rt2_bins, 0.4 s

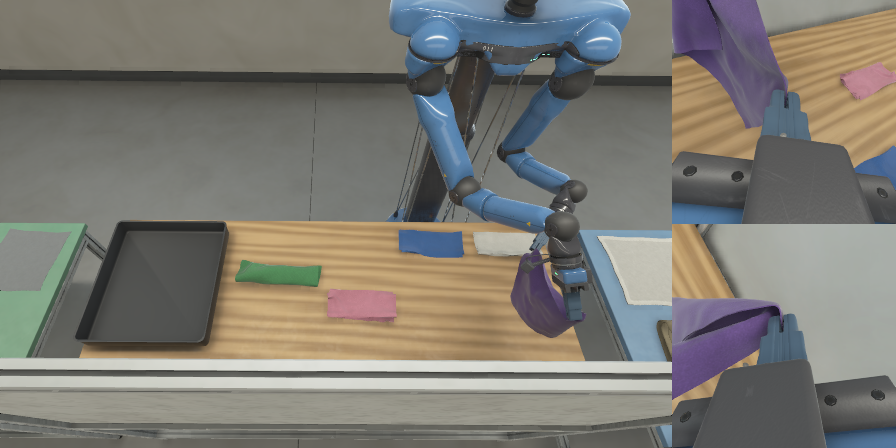R 724 116 396, 77 21 -60, 63 -22 74, 2. L 471 148 279, 73 -59 -35, -62 -78 2, 2. Base. Camera 1029 -481 1278, -54 0 -84, -1 100 1

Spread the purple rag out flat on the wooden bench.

0 129 163 86 140 142 131 246 115 167 129 146 147 135 255 128 128 128
